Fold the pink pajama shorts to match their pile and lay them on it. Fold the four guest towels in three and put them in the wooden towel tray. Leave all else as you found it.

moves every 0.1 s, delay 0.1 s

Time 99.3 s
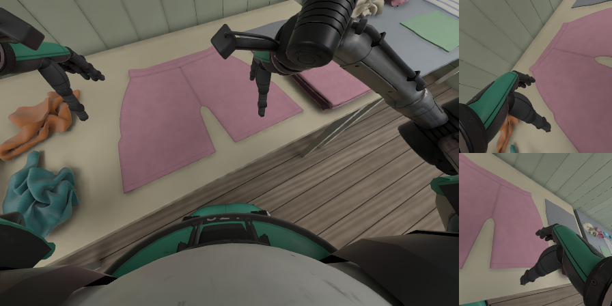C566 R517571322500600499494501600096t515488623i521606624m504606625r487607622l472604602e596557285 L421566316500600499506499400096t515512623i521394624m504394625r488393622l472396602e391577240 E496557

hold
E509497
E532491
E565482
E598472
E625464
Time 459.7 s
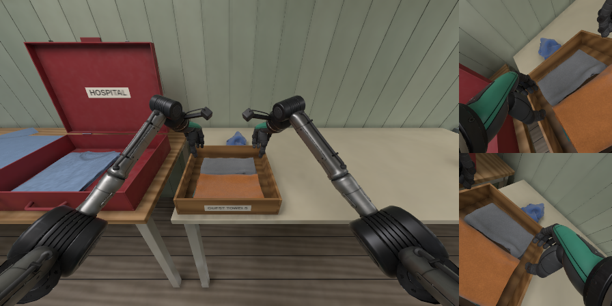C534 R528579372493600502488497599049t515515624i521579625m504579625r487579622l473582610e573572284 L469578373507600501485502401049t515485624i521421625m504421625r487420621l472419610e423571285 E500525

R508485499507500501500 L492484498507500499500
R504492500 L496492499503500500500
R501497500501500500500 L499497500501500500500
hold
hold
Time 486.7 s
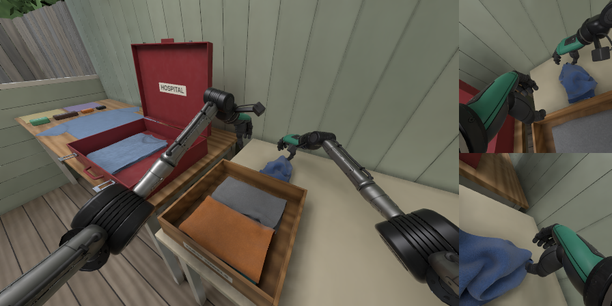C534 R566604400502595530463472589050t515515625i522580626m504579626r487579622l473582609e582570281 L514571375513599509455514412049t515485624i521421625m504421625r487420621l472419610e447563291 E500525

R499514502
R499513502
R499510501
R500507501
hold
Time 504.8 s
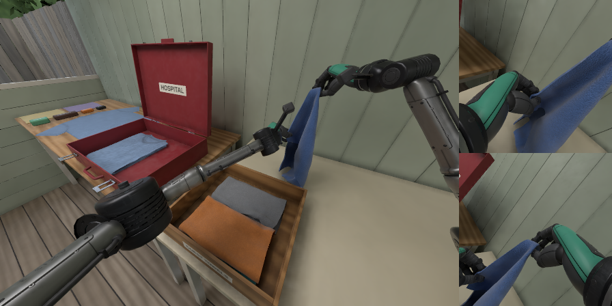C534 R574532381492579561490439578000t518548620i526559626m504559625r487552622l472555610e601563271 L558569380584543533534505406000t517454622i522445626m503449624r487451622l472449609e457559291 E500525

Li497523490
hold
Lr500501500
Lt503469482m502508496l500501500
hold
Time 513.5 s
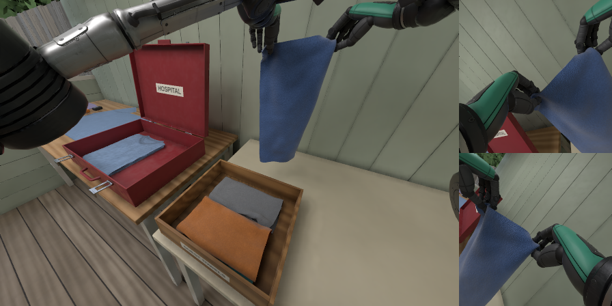C534 R571500379475577559469436570000t519548620i526559626m504558625r487552622l473555610e597543280 L528500379521577561476564427000t517455622i523445626m504449624r487452622l472451609e443507289 E500525

B472474449
B468470441
B464468435
B461466432
B461466430
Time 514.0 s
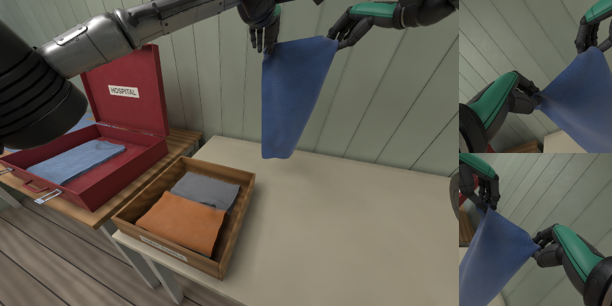C534 R571500379475577559469436570000t518548620i526559626m504558625r487552622l472555610e596543281 L528500379521577561476564427000t517455622i523445626m504449624r487452622l472451609e442507289 E500525

B462466431
B464468435
B467470441
B472474449
B478479459
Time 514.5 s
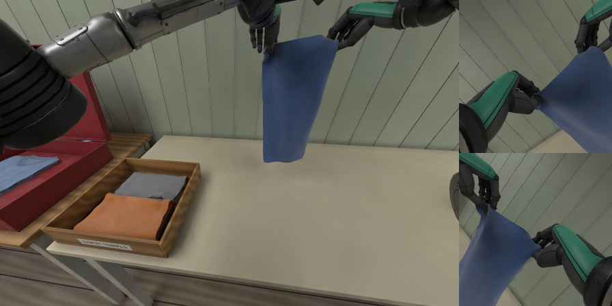C533 R571500378475576559469436570000t518548620i526559626m503559625r487552622l472555610e595543281 L528500379520577561476564427000t517455622i523445626m504449624r487452622l472451609e442507290 E500525

B484485470
B490491482
hold
hold
hold
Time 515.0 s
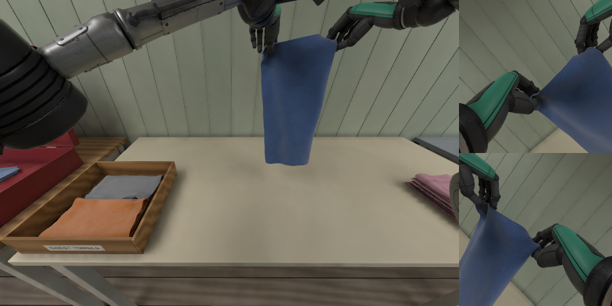C533 R571500378475576560469435570000t518548620i526559626m503559625r487552622l472555610e595543282 L528500379520576561476565428000t517455622i523445626m504449624r487452622l472451609e442507290 E500525

hold
hold
hold
hold
hold
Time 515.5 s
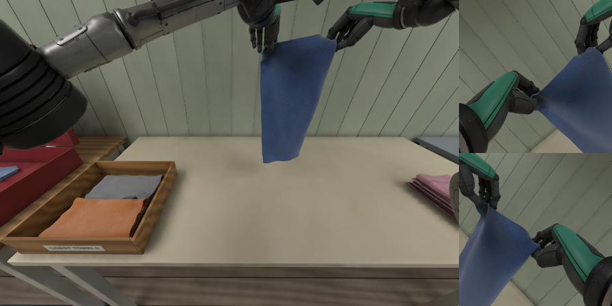C533 R571500379475577559469436570000t518548620i526559626m503559625r487552622l472555610e596543281 L528500379521576561476564428000t517455622i523445626m504449624r487452622l472451609e442507290 E500525

hold
hold
hold
hold
hold
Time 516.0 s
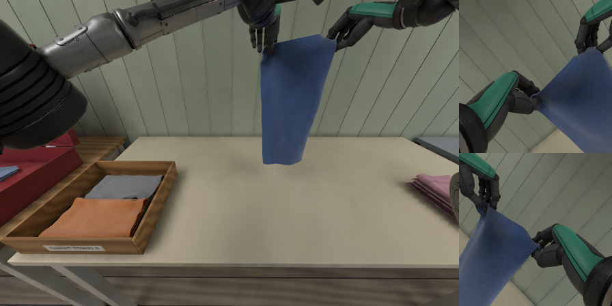C533 R571500379475577559469436570000t518548620i526559626m503559625r487552622l472555610e596543281 L528500379521577561476564427000t517455622i523445626m504449624r487452622l472451609e442507290 E500525

hold
hold
hold
hold
hold
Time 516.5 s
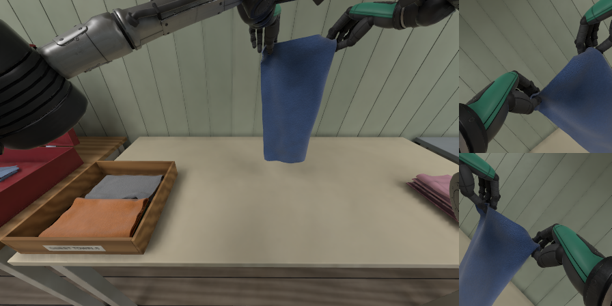C533 R571500379475577559469436570000t518548620i526559626m503559625r487552622l472555610e596543281 L528500379521577561476564427000t517455622i523445626m504449624r487452622l472451609e442507290 E500525

hold
hold
hold
hold
hold
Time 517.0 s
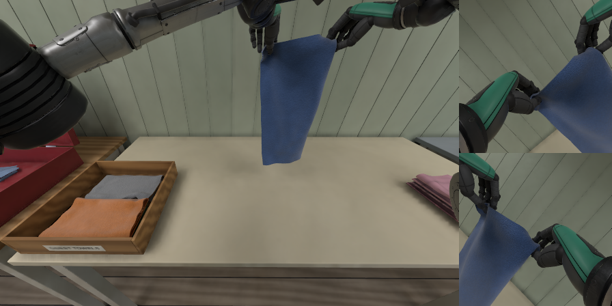C533 R571500379475577559469436570000t518548620i526559626m503559625r487552622l472555610e596543281 L528500379521576561476564427000t517455622i523445626m504449624r487452622l472451609e442507290 E500525

hold
hold
hold
hold
hold
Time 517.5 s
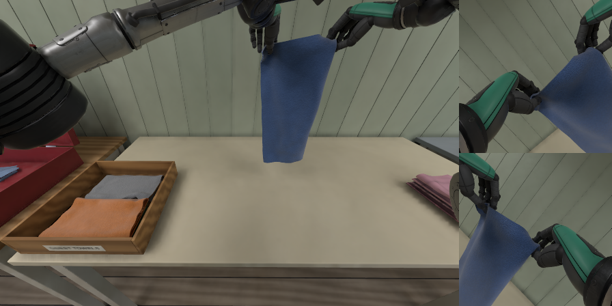C533 R571500379475577559469436570000t518548620i526559626m503559625r487552622l472555610e596543281 L528500379521576561476564427000t517455622i523445626m504449624r487452622l472451609e442507290 E500525

hold
hold
hold
hold
hold
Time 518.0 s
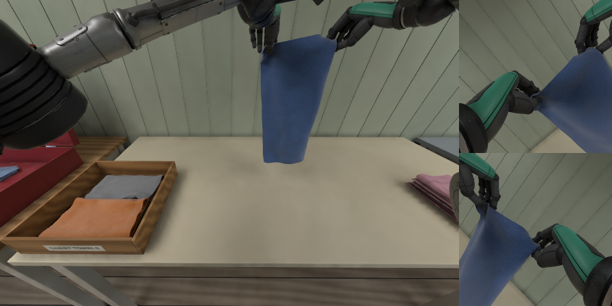C533 R571500379475577559469436570000t518548620i526559626m503559625r487552622l472555610e596543281 L528500379521576561476564427000t517455622i523445626m504449624r487452622l472451609e442507290 E500525

hold
hold
hold
hold
hold
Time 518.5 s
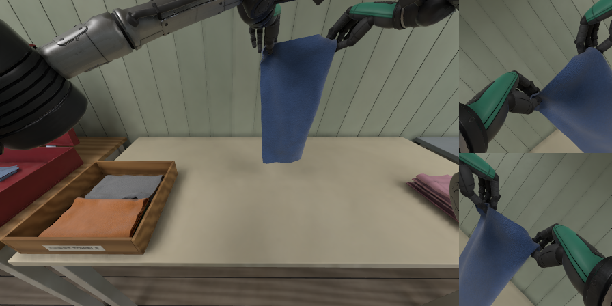C533 R571500379475577559469436570000t518548620i526559626m503559625r487552622l472555610e596543281 L528500379521576561476564427000t517455622i523445626m504449624r487452622l472451609e442507290 E500525

hold
hold
hold
hold
hold
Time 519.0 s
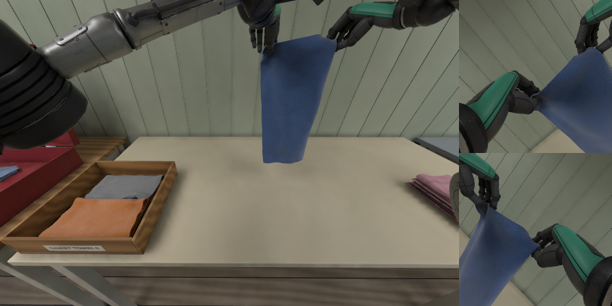C533 R571500379475577559469436570000t518548620i526559626m503559625r487552622l472555610e596543281 L528500379521576561476564427000t517455622i523445626m504449624r487452622l472451609e442507290 E500525

hold
hold
hold
hold
hold
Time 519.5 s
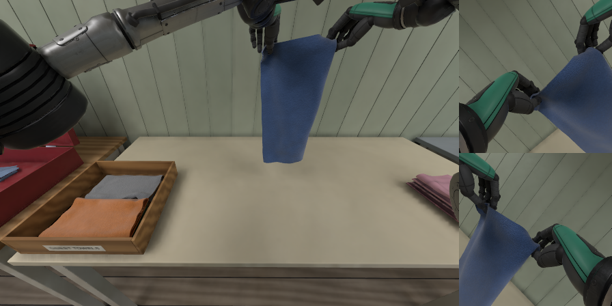C533 R571500379475577559469436570000t518548620i526559626m503559625r487552622l472555610e596543281 L528500379521576561476564427000t517455622i523445626m504449624r487452622l472451609e442507290 E500525

hold
hold
hold
hold
hold
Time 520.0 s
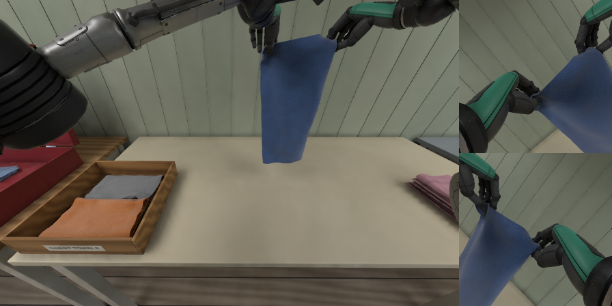C533 R571500379475577559469436570000t518548620i526559626m503559625r487552622l472555610e596543281 L528500379521576561476564427000t517455622i523445626m504449624r487452622l472451609e442507290 E500525

hold
hold
hold
hold
hold
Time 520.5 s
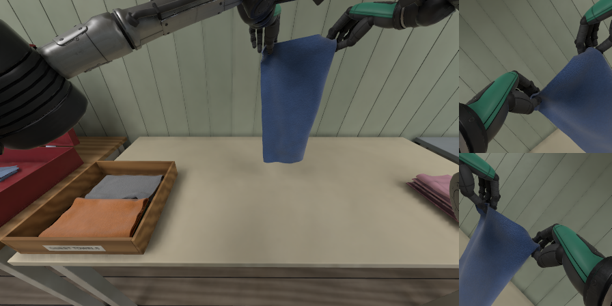C533 R571500379475577559469436570000t518548620i526559626m503559625r487552622l472555610e596543281 L528500379521576561476564427000t517455622i523445626m504449624r487452622l472451609e442507290 E500525

hold
hold
hold
hold
hold
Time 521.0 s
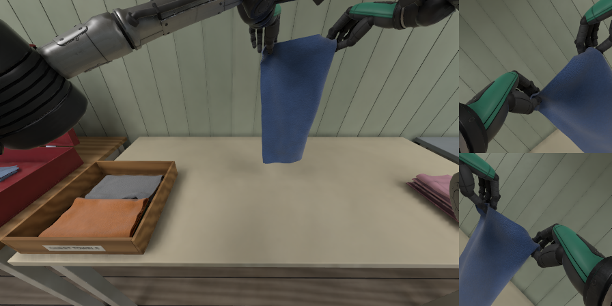C533 R571500379475577559469436570000t518548620i526559626m503559625r487552622l472555610e596543281 L528500379521576561476564427000t517455622i523445626m504449624r487452622l472451609e442507290 E500525

hold
hold
hold
R496502503500499500500 L495502503
R491505508501497501500 L489505508501500500500
R485508513501496501500 L483508513
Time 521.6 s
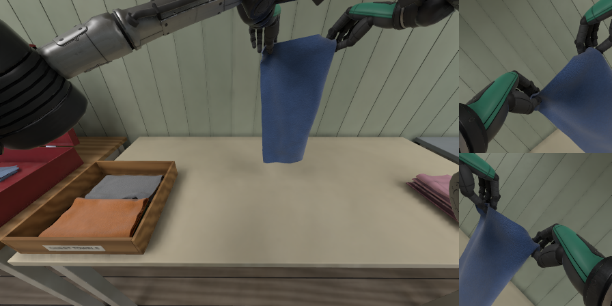C533 R570500379475577559469436570000t518548620i526559626m503559625r487552622l472555610e595543281 L527500380521576561476564428000t517455622i523445626m504449624r487452622l472451609e442508290 E500525

R482510516501495501500 L480510516502500499500
R481510517502495501500 L477511517
R481510517502495501500 L478511517502500499500
R482510516502495501500 L478510516
R482510516501495501500 L478510516502500500500
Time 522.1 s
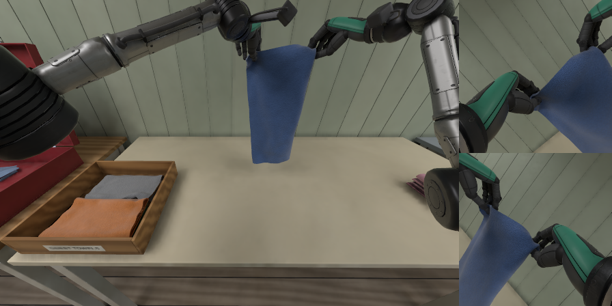C533 R562506387468575559464433566000t518548620i526559626m503559625r487552622l472555610e590544285 L517506388522575563477567429000t517455622i523445626m504449624r487452622l472451609e435513291 E500525

R481510516501495501500 L478510516e488507500
R481510517502494501500 L478511517502500500500e489506500
R481510517502494501500 L478510517502500499500
R482511517502495501500 L478511517
R482510517502495501500 L478510517502500499500
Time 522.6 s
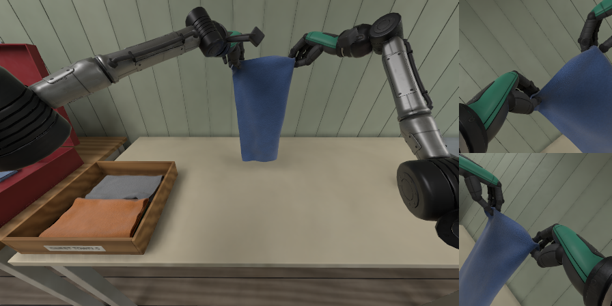C533 R552512396461573556459431560000t518548620i526559626m503559625r487552622l473555610e581543289 L506512397522573565477569431000t517455622i523445626m504449624r487452622l472451609e430517292 E500525

R483510516501495501500 L479510516
R485507512501496501500 L482508512
R490505508501497501500 L488505508501501500500
R496502504 L494502504
R499500501 L498500501501500500500
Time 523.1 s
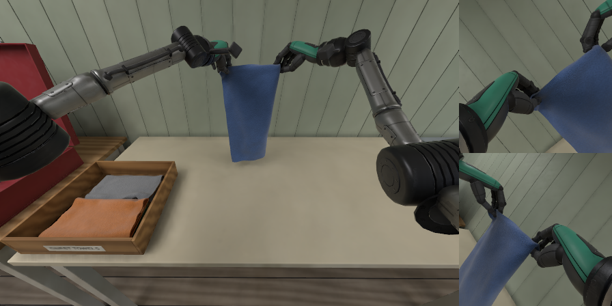C533 R543516404455571554455430555000t518548620i526559626m503559625r487552622l473555610e573538292 L497516404523571567477570433000t517455622i523445626m504449624r487452622l472451609e427521292 E500525

L500499499
hold
hold
hold
hold
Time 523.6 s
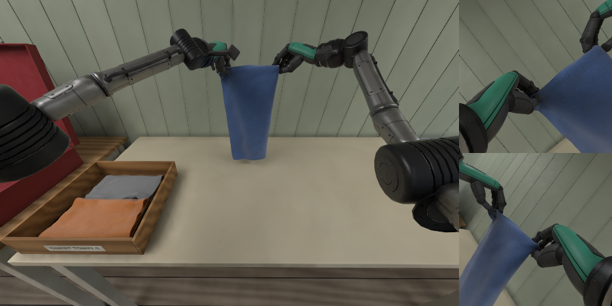C533 R543516404455571555455429555000t518548620i526559626m503559625r487552622l473555610e572537292 L496516405523571567477571433000t518455622i523445626m504449624r487452622l472451609e426521292 E500525

hold
hold
hold
hold
hold
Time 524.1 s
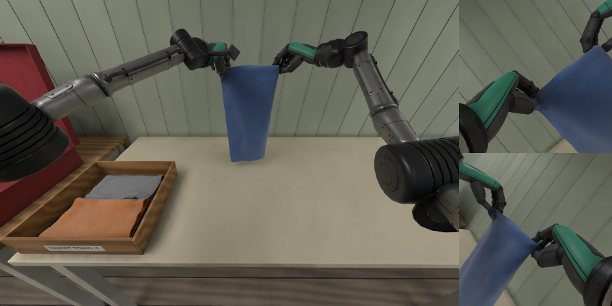C533 R543516404455571555455429555000t518548620i526559626m503559625r487552622l473555610e572537292 L496516405523571567477571433000t518455622i523445626m504449624r487452622l472451609e426521292 E500525

hold
hold
hold
hold
hold
